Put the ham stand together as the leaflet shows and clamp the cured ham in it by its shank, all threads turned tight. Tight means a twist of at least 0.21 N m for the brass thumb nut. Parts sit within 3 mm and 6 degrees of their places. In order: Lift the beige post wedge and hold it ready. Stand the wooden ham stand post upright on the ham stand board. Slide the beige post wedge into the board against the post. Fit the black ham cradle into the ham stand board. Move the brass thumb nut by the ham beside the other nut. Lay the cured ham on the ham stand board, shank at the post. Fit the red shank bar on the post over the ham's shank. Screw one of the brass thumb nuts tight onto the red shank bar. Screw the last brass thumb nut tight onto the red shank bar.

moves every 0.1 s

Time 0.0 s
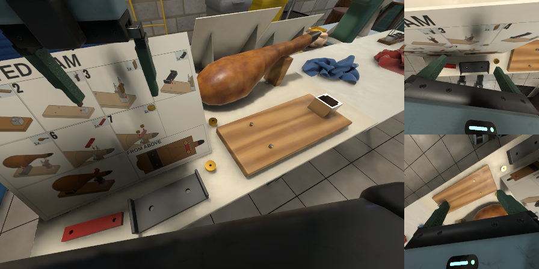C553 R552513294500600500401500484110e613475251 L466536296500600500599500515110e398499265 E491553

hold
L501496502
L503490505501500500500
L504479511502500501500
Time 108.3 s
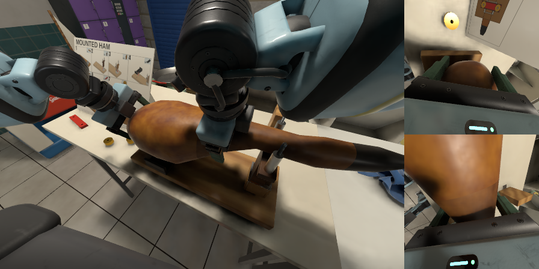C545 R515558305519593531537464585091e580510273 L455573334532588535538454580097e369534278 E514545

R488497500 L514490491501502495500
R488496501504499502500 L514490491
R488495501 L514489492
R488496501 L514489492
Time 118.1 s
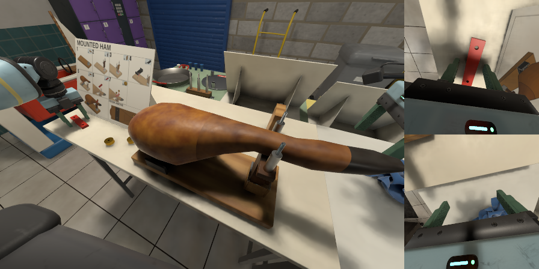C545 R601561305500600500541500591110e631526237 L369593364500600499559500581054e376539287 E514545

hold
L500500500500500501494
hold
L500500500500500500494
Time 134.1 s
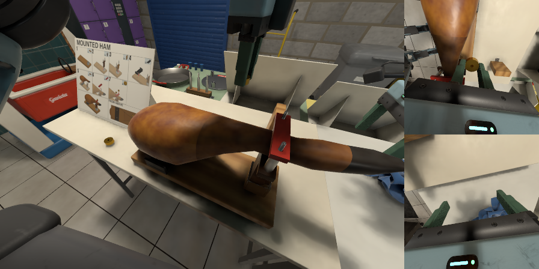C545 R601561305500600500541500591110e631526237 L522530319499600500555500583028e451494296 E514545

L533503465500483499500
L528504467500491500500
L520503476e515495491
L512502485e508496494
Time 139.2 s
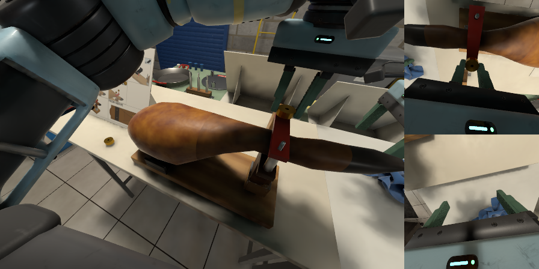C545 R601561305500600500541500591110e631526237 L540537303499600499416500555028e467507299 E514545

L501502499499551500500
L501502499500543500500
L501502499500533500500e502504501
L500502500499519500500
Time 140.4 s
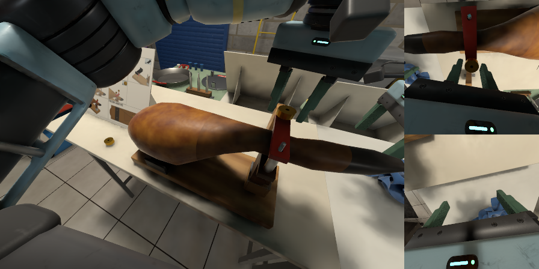C545 R601561305500600500541500591110e631526237 L540538302499600499419500558040e466506298 E514545

L499500499500446500500
L500499500500446500500e496489495
L500500500500447500500
L500500500500447500500e497489495
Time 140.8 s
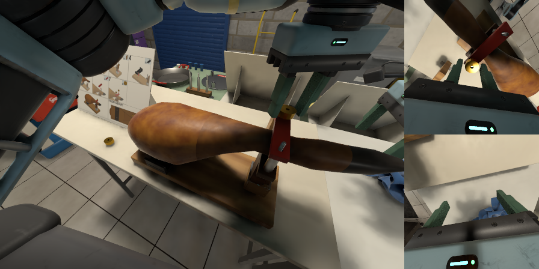C545 R601561305500600500541500591110e631526237 L540538302500600499400500491040e465501297 E514545

L500500500500447501500
L500499500500447500500e498489494
L500500500500446500500
L499499500500446500500e498487492
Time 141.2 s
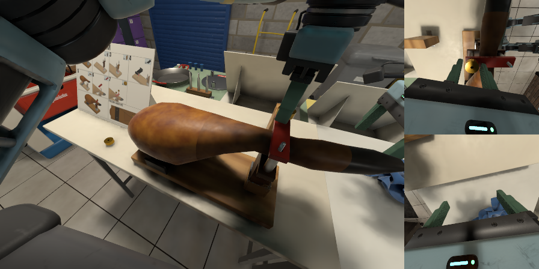C545 R601561305500600500541500591110e631526237 L539538302500600499446499416040e464497294 E514545

L500500500500447500500
L500500500500447501500
L500500500500447501500e501489490
L500500500500448500500
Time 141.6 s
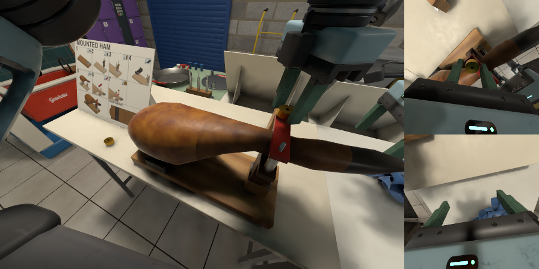C545 R601561305500600500541500591110e631526237 L539538302499600500523500403040e464492290 E514545

L500499500501449500500
L500500500500449500500
L500500500500449500500e500500500
L500500500500449500500
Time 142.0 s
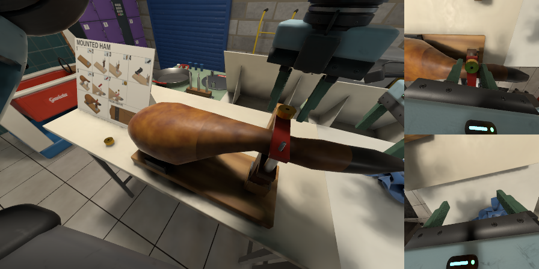C545 R601561305500600500541500591110e631526237 L539538302499600500584500446040e464490288 E514545

L500500500500449500500e500502502
L500500500500449500500
L500500500500449500500e500501501
L500500500500449500500e501501501
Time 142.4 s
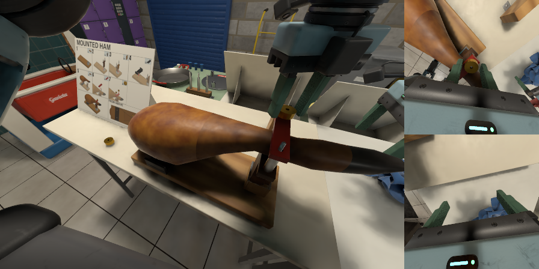C545 R601561305500600500541500591110e631526237 L539538302499600500599501511040e464490288 E514545

L500500500500449500500e500501501
L500500500500449500500e500501501
L500500500500449500500
L500500500500453501500e501499499
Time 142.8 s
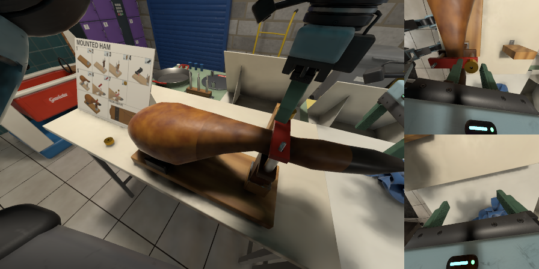C545 R601561305500600500541500591110e631526237 L539538302499600499557501582040e464490288 E514545

L500500500500461501500e500505504
L500500500500478500492e499510509
L499501501500505500500
L500500500500529500492
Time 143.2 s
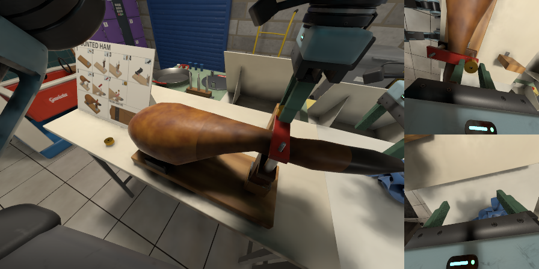C545 R601561305500600500541500591110e631526237 L539538302499600499544501590031e464493291 E514545

L500500500500545500492
L500500500500552500500e500510507
L500501500500554500492
L500501500500554500500
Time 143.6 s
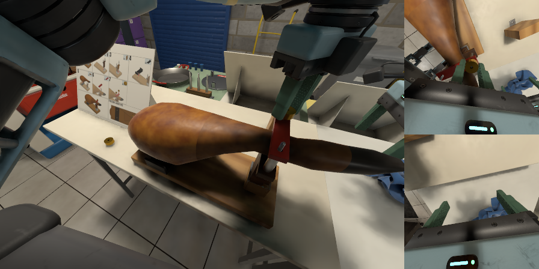C545 R601561305500600500541500591110e631526237 L539538302499600500594501533029e464498294 E514545

L500501500499554500492e501510506
L500501501499554500500
L500501500499554500500
L500501500500554500500e501510505
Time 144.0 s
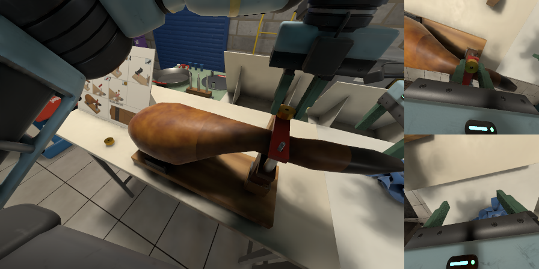C545 R601561305500600500541500591110e631526237 L539538302499600500589501454028e465502297 E514545

L500501500500554500500
L500501500499554500500e501509504
L500501500499554500500
L500501500500554500500
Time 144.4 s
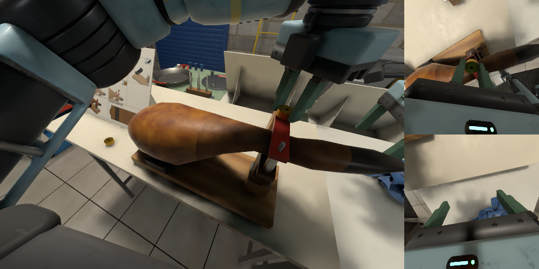C545 R601561305500600500541500591110e631526237 L539538302500600500528500404028e466506299 E514545

L500501500499554500500e501508503
L500501500499555500500
L500501500499554500500
L500501500499554500500e499501500
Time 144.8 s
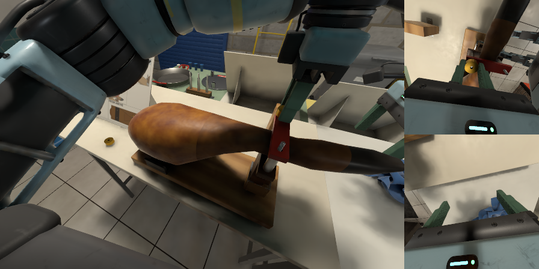C545 R601561305500600500541500591110e631526238 L539538302500600500458500409028e467510300 E514545

L499501500499554500500e498496499
L499501500499554500500
L500501500499554500500e501504501
L500501500499555500500e499498499
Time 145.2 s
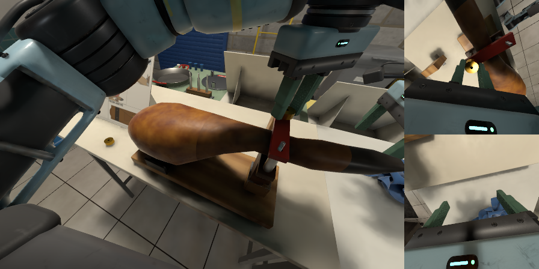C545 R601561305500600500541500591110e631526237 L539538302500600499405499469028e467510300 E514545

L500501500500554500500
L500501501500554500500e501504501
L500501501500554500500e499498499
L500501501500554500500e499497499
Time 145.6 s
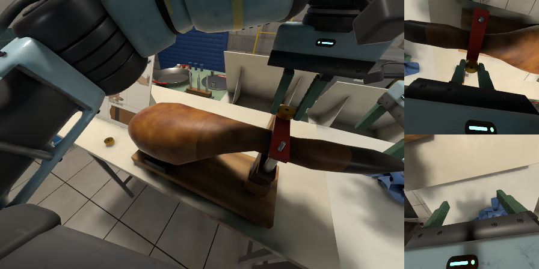C545 R601561305500600500541500591110e631526237 L539538302499600499412500548028e467509300 E514545

L499501500500554500500
L500501500499551500500e500501500
L500501501499542500500e499495498
L500501501500529500500
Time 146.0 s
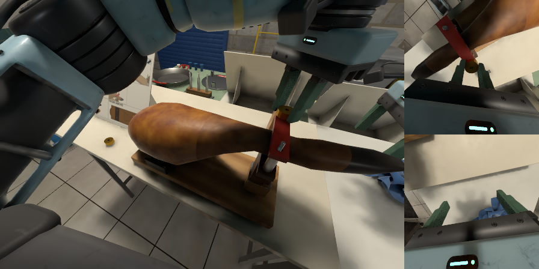C545 R601561305500600500541500591110e631526238 L539538302499600499472501596028e467509300 E514545

L500501500500514500500
hold
hold
L500501500500486500511
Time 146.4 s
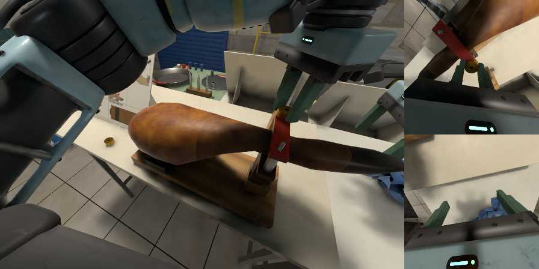C545 R601561305500600500541500591110e631526238 L539538302499600499477500597028e467509300 E514545

L500501500500471500500e498496499
L500501500500458500500
L500500500501450500500e497491497
L500500500501447501500
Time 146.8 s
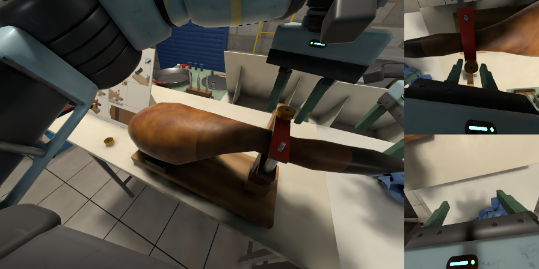C545 R601561305500600500541500591110e631526237 L539539302499600500422499563039e466507299 E514545

L500499500500446501500e498490495
L500500500500446500500
L500499500501446500500e497491496
L500500500501446500500e498489495
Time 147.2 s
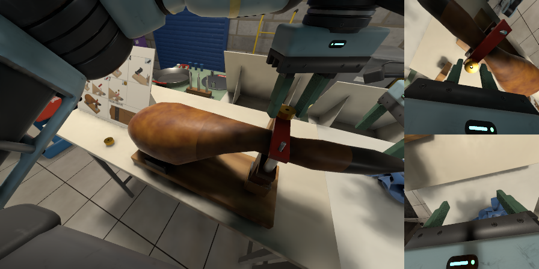C545 R601561305500600500541500591110e631526237 L539538302499600499401499486039e465503297 E514545

L500500500501446500500
L500500500500446500500e499489494
L500499500500446500500
L500499500500446501500e499489492
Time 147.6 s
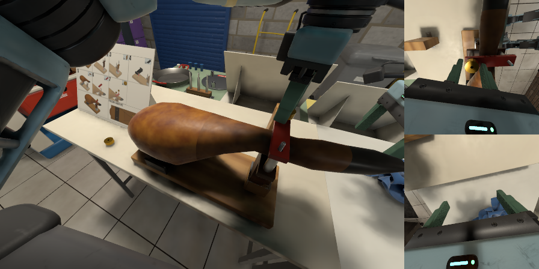C545 R601561305500600500541500591110e631526237 L539538302499600499442499418039e464498295 E514545

L500500500500447501500
L500500500501446500500e499488492
L500500500501446500500
L500500499500447500500e500488491
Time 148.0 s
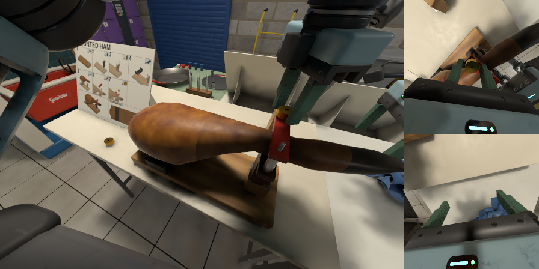C545 R601561305500600500541500591110e631526237 L539538302499600499520500402039e464493291 E514545

L500500499500447500500
L500500500500447500500
L500500500500448500500
L500500501501449500500e501498498
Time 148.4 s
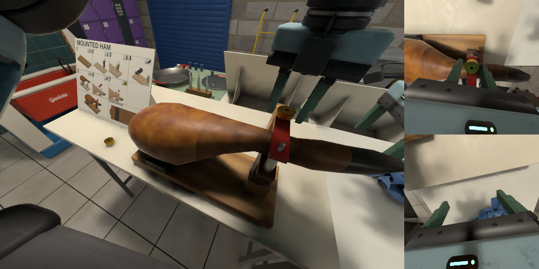C545 R601561305500600500541500591110e631526237 L539539302499600499584500445039e464489288 E514545

L500499500501449501500
L500500500500448500500e501502502
L500500500500448500500
L500501501500449500500e500502502
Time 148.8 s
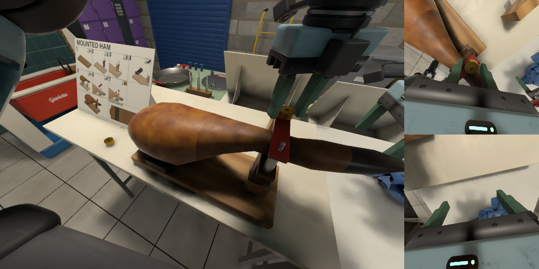C545 R601561305500600500541500591110e631526237 L539538302499600499598502520039e464489288 E514545

L500499500501449500500
L500500500501448500500e500500501
L500500500500449500500
L500501500500453500500
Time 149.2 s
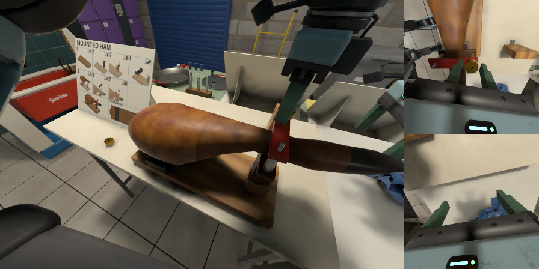C545 R601561305500600500541500591110e631526237 L539539302499600499557501582039e464489288 E514545

L500500500500460501500e500503502
L500500499500481500492e500510509
L500500501500508500500
L500500501500531500492e500515512
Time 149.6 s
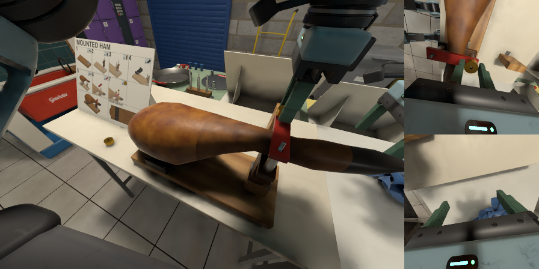C545 R601561305500600500541500591110e631526237 L539538302499600499546501589029e464491289 E514545

L500500500500546500492
L500500500499552500500
L500500500499554500500
L500500500499554499492
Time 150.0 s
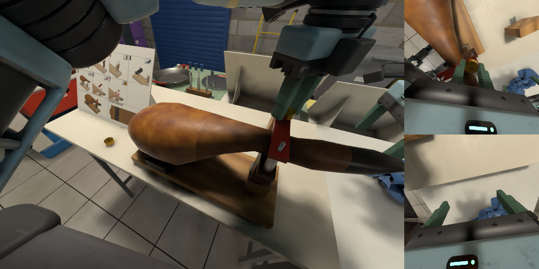C545 R601561305500600500541500591110e631526237 L539538302499600499595501530028e465498295 E514545

L500500500499552500500e501509505
L500500500499552500500e501504502
L500501500500553500500
L500501500499554500500e501509504
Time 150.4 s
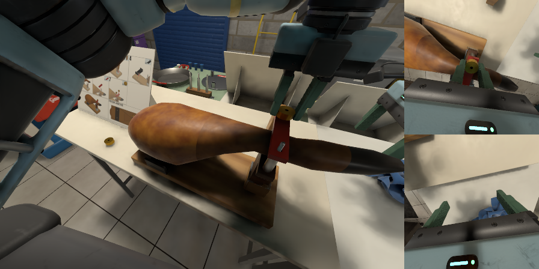C545 R601561305500600500541500591110e631526238 L539539302498600499588501453028e465502297 E514545

L500501500499554500500
L500501500499554499500
L499501500499554499500e501507504
L499501500499554500500
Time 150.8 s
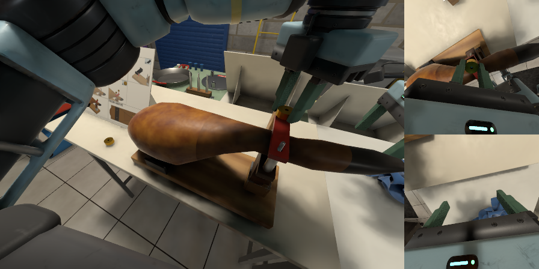C545 R601561305500600500541500591110e631526237 L539538302499600500526500403028e466505298 E514545

L500501500499554500500
L500501500499554500500
L499501500499554500500e502507503
L499501500499554500500e500504502
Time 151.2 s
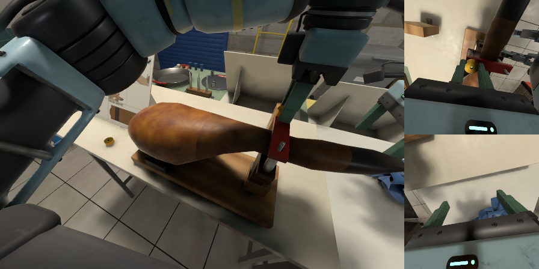C545 R601561305500600500541500591110e631526237 L539538302499600500447500415028e467509300 E514545

L499501500498554500500e500502501
L500501500498554500500e500498499
L500501500499554500500e500498499
L499501500500554500500
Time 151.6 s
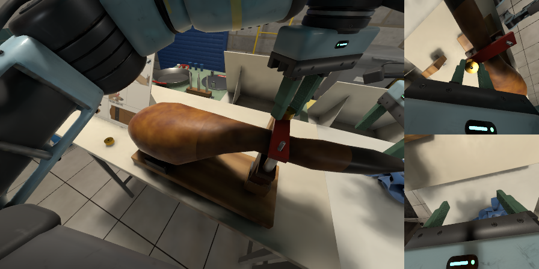C545 R601561305500600500541500591110e631526238 L539538302499600499402499480028e467509300 E514545

L499501500500555500500e501502501
L500501501499554500500e500495498
L500501501499554500500
L500501500500554500500e502504501
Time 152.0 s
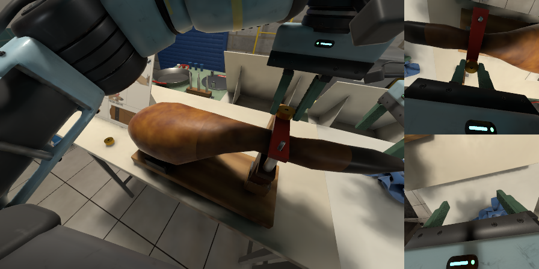C545 R601561305500600500541500591110e631526238 L539538302499600499413500549028e467509300 E514545

L500501500500554500500
L500501500499550500500e500503501
L500501500499542500500e498496499
L500501500499529500500
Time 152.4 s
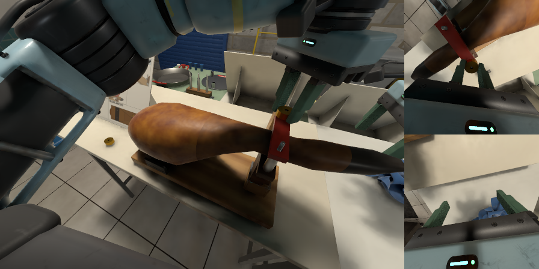C545 R601561305500600500541500591110e631526238 L539539302499600500468500595028e467510300 E514545

L500501500499514500500
hold
hold
L500501500499486500512
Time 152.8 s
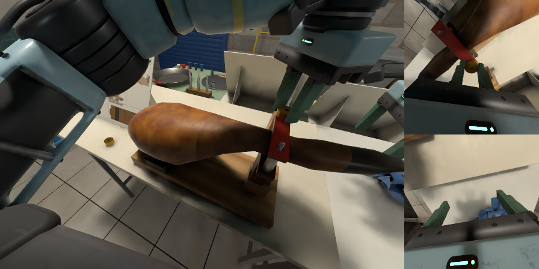C545 R601561305500600500541500591110e631526237 L539539302499600500478500598029e467510300 E514545

L500501500500471500500e497496499
L500500500500458500500
L500499500500450500500e497492497
L500500500500447500500
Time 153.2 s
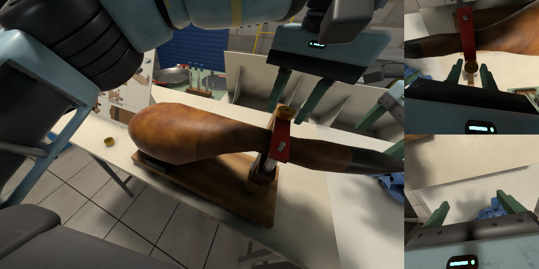C545 R601561305500600500541500591110e631526237 L539539302499600499423500564040e466507299 E514545

L500499500501446500500e496492497
L500499500501446500500e497489496
L500500500500446500500
L500500500500446500500e497490495
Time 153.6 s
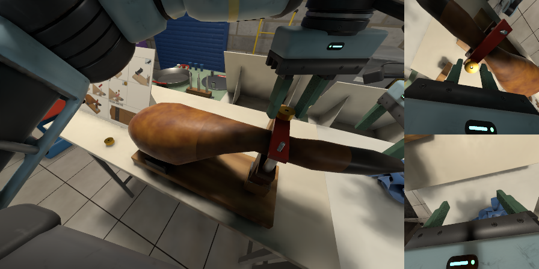C545 R601561305500600500541500591110e631526238 L539539302499600500400499497040e465504298 E514545

L500500500501446500500
L500499500501446500500e498489494
L500500500500446500500
L500500500500446500500e499489493
